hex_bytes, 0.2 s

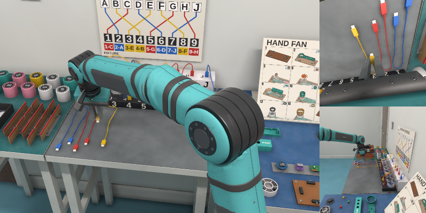R -220 739 954, 3 98 20, -99 1 12, 13. Base. Camera 1607, 0 59 81, 100 0 0

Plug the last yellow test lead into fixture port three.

6E780E7FF80463F804FFF800800800
